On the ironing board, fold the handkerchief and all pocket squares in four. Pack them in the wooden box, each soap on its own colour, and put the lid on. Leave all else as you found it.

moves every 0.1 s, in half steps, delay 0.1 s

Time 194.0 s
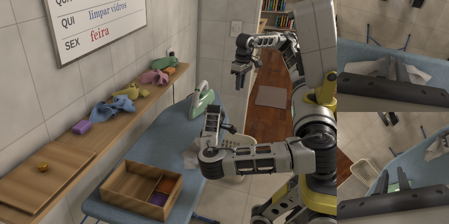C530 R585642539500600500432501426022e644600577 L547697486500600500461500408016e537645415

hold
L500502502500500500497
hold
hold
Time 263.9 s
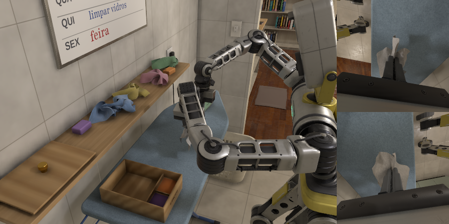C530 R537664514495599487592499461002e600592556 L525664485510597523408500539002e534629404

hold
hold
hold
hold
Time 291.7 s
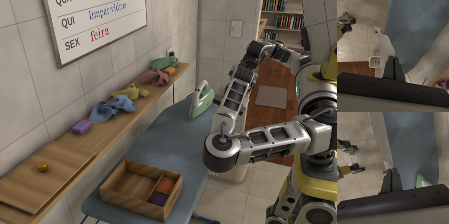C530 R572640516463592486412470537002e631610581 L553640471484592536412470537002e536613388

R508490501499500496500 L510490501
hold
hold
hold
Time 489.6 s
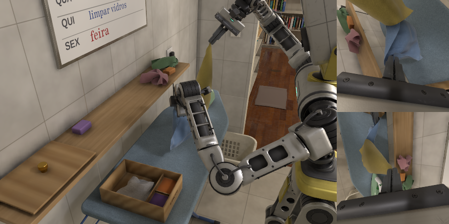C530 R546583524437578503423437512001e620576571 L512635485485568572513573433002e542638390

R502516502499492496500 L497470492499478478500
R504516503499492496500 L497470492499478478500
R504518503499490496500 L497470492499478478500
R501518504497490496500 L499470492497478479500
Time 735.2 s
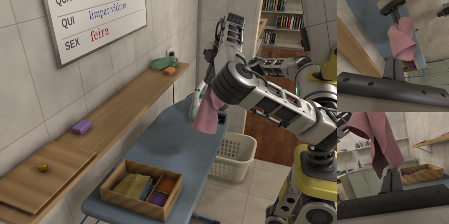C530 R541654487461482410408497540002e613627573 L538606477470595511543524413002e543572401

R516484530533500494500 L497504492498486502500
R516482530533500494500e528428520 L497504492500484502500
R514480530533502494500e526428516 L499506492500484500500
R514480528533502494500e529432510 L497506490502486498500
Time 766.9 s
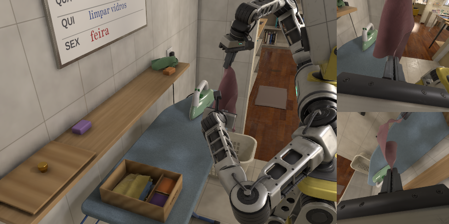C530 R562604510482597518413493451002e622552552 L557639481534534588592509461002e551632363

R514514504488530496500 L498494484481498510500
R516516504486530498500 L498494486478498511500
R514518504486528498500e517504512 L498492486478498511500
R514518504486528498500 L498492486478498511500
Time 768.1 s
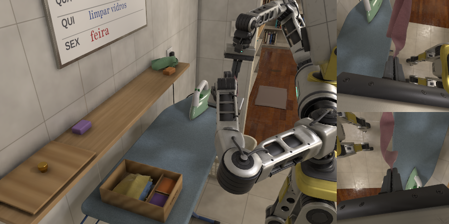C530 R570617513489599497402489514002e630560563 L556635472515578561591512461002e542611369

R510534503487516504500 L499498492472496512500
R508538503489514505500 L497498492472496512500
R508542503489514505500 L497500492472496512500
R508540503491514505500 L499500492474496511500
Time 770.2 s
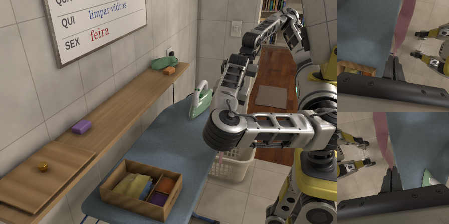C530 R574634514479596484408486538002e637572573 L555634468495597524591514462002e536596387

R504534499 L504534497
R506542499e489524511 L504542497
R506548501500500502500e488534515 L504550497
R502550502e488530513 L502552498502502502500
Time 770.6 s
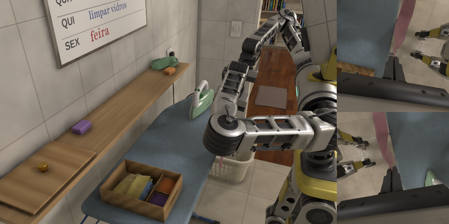C530 R575641514479596485409486538002e635574574 L556641468495597524591514462002e536600387

R500550502501502504500e487530510 L500552498501502504500
R500550502503502506500e487534510 L498550500503500506500
R493548505505500511500e485536508 L492548503505500509500
R485546506506500513500e483540510 L485548506506500513500
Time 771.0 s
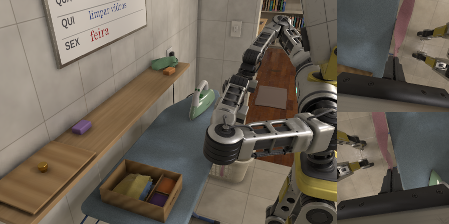C530 R575652514476596486409483539002e632582577 L556652467493596526591517461002e536606385

R475546509506500515500 L474548511506500517500
R466544514506500517500 L466544514506500517500
R461540517508500517500e483538506 L462540515506500517500
R461536517506500517500 L462536515506500515500
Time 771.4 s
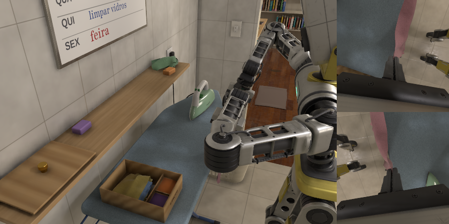C530 R571661516467594490411473538002e628589578 L552662469484594530588527462002e536611385

R459534517504500513500 L459532517506500513500e501514504
R457530517505500509500 L459530517505498511500e499510504
R455526518503500506500 L455528518503498506500
R455524520503500506500 L453524518503500504500
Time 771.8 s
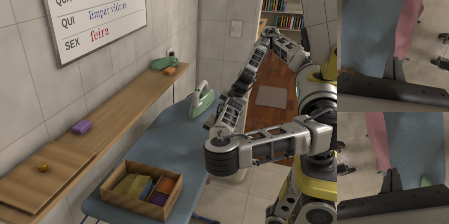C530 R561670520457590494415462536002e624595578 L542670473473590534585539464002e536615386

R453520520501500506500 L453520518501500504500
R453516518 L453516518501500504500
R453512520 L453512520
R451510520e475496489 L451510520
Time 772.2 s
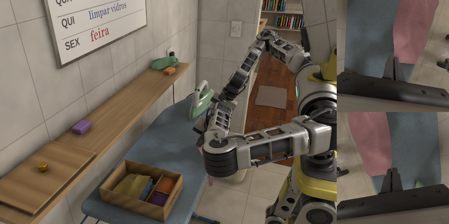C530 R552674524454588495416458536002e620598577 L533675477471589535584541465002e536617388

R451508520e475494489 L451508520
R451506520e475498489 L451508520
R453504518e477500489 L455506520
R459504517e479500489 L459504519
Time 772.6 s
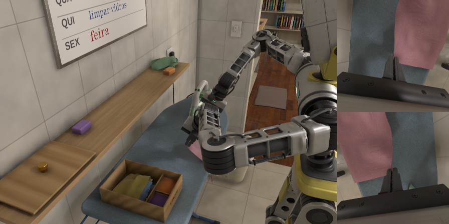C530 R540677529454588495416458536002e614597575 L521677482470589535584542465002e536618391

R470502514 L466500512
R479500509 L477498509
R487500504
R496500501 L498500502
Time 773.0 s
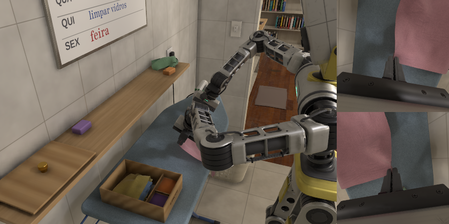C530 R533677532454588495416458536002e611597573 L514678485470589535584542465002e535618395

hold
hold
hold
hold
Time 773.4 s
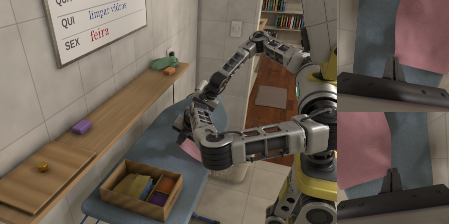C530 R533677532453588495416458536002e611597573 L513678486470589535584542465002e535618395

hold
hold
hold
hold
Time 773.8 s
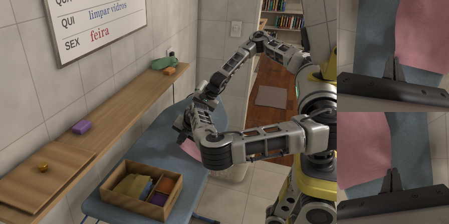C530 R533677532454588495416458536002e611597573 L513678486470589535584542465002e535618395

hold
hold
hold
hold
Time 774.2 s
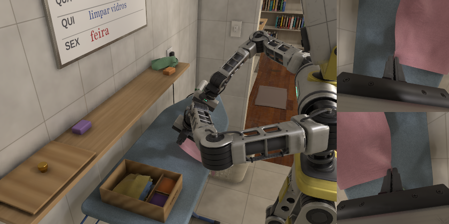C530 R533677532453588495416458536002e611597573 L513678486470589535584542465002e535618395

R496500501 L496500501
R491502505502500500500 L492500503
R485502506 L485500506
R481502506 L481502508
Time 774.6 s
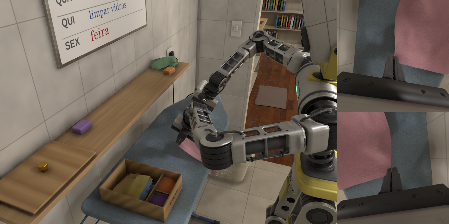C530 R532677533453588495417458536002e610597573 L512678486470589535584542465002e535618395

R479502505 L479502507
R481502508 L481500508
R485500506 L483500506
R490500503 L490500503
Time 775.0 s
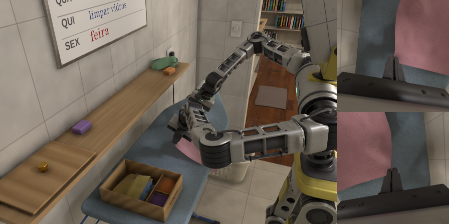C530 R528678534454588496416458535002e608598572 L508678487470589535584542465002e535619397

R494500501 L496500501
hold
hold
hold
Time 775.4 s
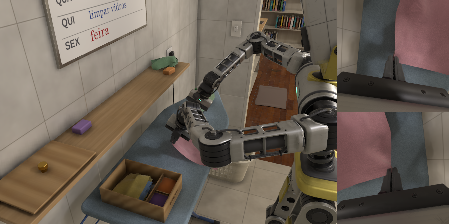C530 R526678535453588496416458535002e607598571 L507678488470589535584542465002e535619398

hold
hold
hold
hold
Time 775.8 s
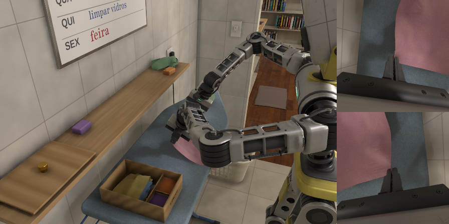C530 R526678535453588496417458535002e607598571 L507678488470589535584542465002e535619398

hold
R494500503 L494502501
R489500505 L487502504
R487502504500498500500 L485502506
R487502504 L485500506
R485500506500500502500 L487500506
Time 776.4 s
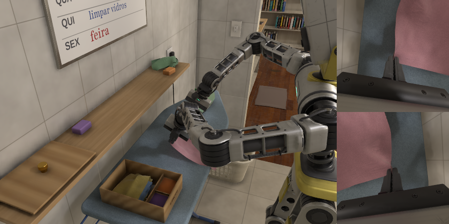C530 R524678535454588495416458535002e606598571 L505678489470589535584542465002e535619399

R487500504 L487500504
L494500503
R498500500 L498500502
hold
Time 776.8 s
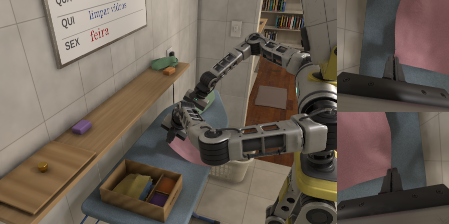C530 R522678536453588495417457535002e605599570 L502678490470589535584542465002e535619401

hold
hold
R506500499 L506498497500500502500
R513498496500500502500 L515496494499500504500
R521496493501500504500 L524496489501500506500
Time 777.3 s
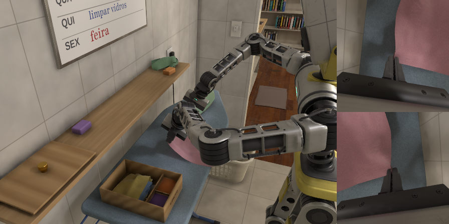C530 R522678536453588495417457535002e605599570 L503678490470589535583543465002e535619400

R527496491503500506500e517492510 L530496488503500506500e499490478
R534498490503500506500e521494511 L536498485503500506500e501492476
R538498489501500504500e522502513 L540498485501500506500
R540500489501500504500e526504516 L541502483
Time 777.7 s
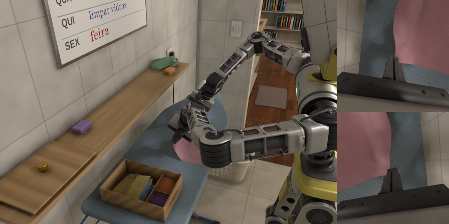C530 R528677534449586497418453534002e609598573 L509677487465586537581547466002e535618396

R540502487e521504511 L541502483502500502500
R540504485 L541502481502500502500
R540500487500500502500 L543502483
R540502487 L543504483500500502500
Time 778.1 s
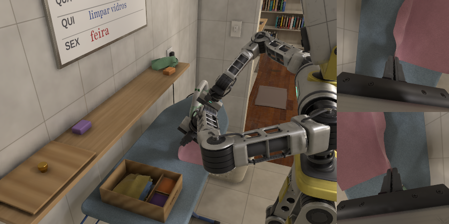C530 R537678531447585497419451534002e614599575 L518677483463585538580550466002e536618391

R538506487 L542504485
R538508487 L540508485
R538510487 L540512485
R538514487e519526509 L540514485502500502500
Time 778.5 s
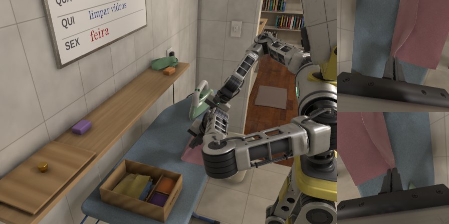C530 R545678528447584497420450534002e619601578 L527678479462585538580550466002e536620388

R538516489 L538514485
R536518489 L538518485
R536520489 L538522487
R534524488 L536524487
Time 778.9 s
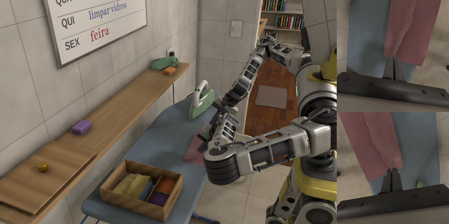C530 R554682526447585497420451534002e623606579 L536682476461584538579552467002e538623386

R532526490 L534526488
R530528490e512532502 L530528488
R525528491e510534499 L526528489498500498500
R519522494 L517524492
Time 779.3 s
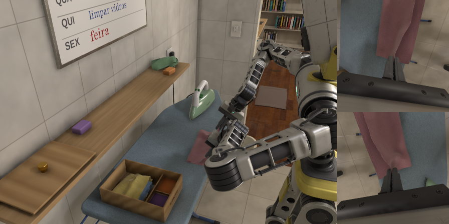C530 R560687523447585497420451534002e625611580 L543687473462584538579551467002e539628386

R510516497 L513516496
R504510499 L506508499
hold
hold
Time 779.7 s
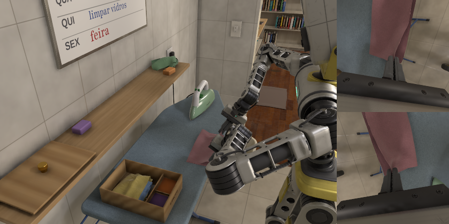C530 R563691522447585497420451534002e627614580 L546691472462585538580550466002e540631386

hold
R500500500502500500522 L498500500500500500522
hold
R500500500500500500500
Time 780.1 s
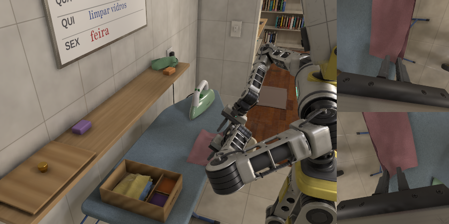C530 R563691522447585498420450533024e626614580 L546691472462585538580550466024e540631386

hold
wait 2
R504494501 L504494499
R510486499 L509484493
R516476500 L511476489
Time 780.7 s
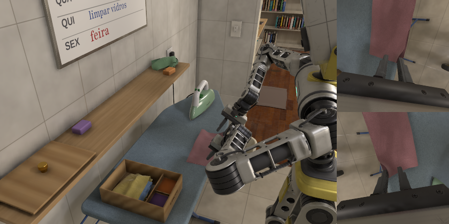C530 R564691522447585498420450533024e627614580 L546691472462585538580550466024e540631386

R520468501 L512470485
R520458503494498497500 L511470481501494494500
R518452504486494496500 L507476477502484488500e499482478
R516450504481492493500 L501484476504478482500
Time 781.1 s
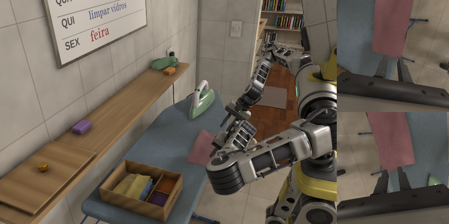C530 R568684523447585496419452534024e633611582 L549685468463585537581549468024e540628383

R514450504477492493500 L499490474507474481500
R510454503477492493500 L501494476507470479500
R506462501478492495500 L502498482509470479500
R504466501480492495500 L502500486511472481500
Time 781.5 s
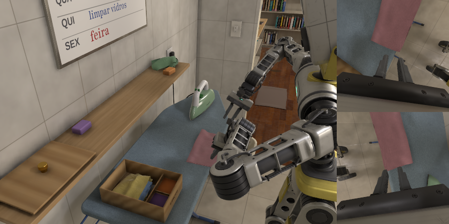C530 R571673523452585479415461536024e647607583 L549682463469589534592538487024e541626377

R506470503482494496500 L502502488513472481500
R506472503484494496500 L502502488514472484500
R504474503486496496500 L503502490516472486500
R504476503486496496500 L503504490516474486500
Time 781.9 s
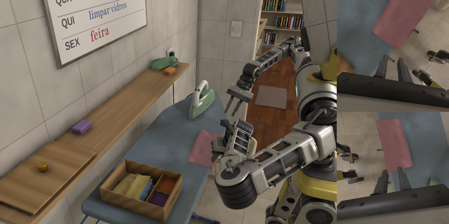C530 R572666524456583466412468536024e655606582 L549682460474589536596525510024e544628371

R504476503488496496500 L501504492516474486500
R504478503488496496500 L501504492516474488500
R502480502488498498500 L503502492518474488500
R502480502490498499500 L503502492518474488500
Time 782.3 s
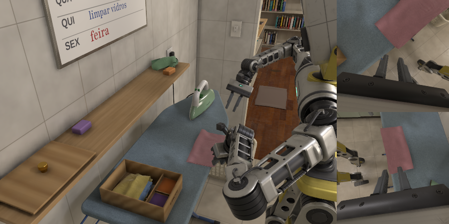C530 R572661524459580457411474537024e658607581 L550683458475587542594512532024e548630365

R502480502490498499500 L503504494516474488500
R502480502490498499500 L501504496518476488500
R502482500492498499500 L501504496518476488500e519502478
R502482500492498499500 L503504496518474488500
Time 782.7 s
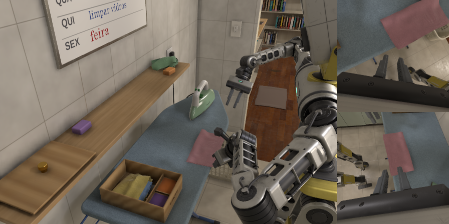C530 R573656525460577450410477537024e661607581 L550684457474584548587498550024e553632360

R502482500490498499500 L503504496518474488500
R502484500490500497500 L500504498516476488500
R502484498492500497500 L500504500516476488500
R500482498492500499500 L500504500516476488500
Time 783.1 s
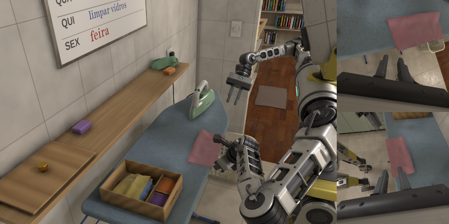C530 R573652525461574445409481538024e662607581 L550684456472580553575483564024e557633356

R500482500492502499500 L502504500516478488500
R500484500492504499500 L502504500516478486500
R500484498492504499500 L502502502518478484500
R500482498492504499500 L500504502518478484500
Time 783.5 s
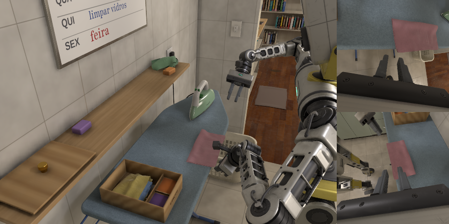C530 R573649525461571441410484540024e663607580 L551685457470576558560468573024e560635353

R500484498492504499500 L500504502516478482500
R500484498492504501500 L502504502516478482500
R498484498492504501500 L502502502516478482500
R500484498490504499500 L502504502516478482500
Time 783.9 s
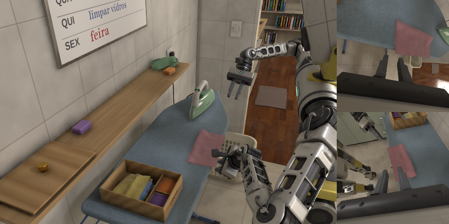C530 R573645524460567438411487544024e665607580 L551686457470572562542451577024e564637351

R500484498490504499500 L502504502516478482500
R500486498492504499500 L501504504517478480500e509504495
R498486498492504499500 L501502504519478480500
R498486498490504499500 L501502504519478480500
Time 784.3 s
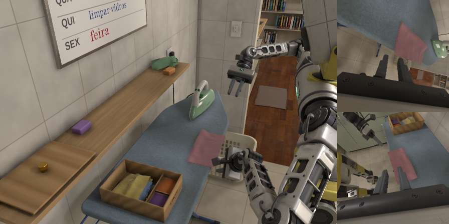C530 R573642524458563435412490547024e666608580 L551687458470569566520437575024e566638350

R501486496490504499500 L503504504517478480500
R501486496490504499500 L503504506517478480500
R501488496490506499500 L501504506517478480500
R499488496490506499500 L501504506516480482500
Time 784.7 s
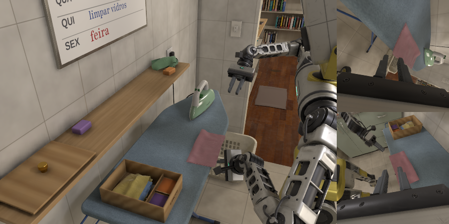C530 R573638523456558432414495550024e667608579 L552688459468565569497426568024e569641349

R499488496492504499500 L501502508514482484500
R498492498494502499500 L501502506512484485500
R500494498494502499500 L501502504509488489500
R500496498496502499500 L502502502507492493500
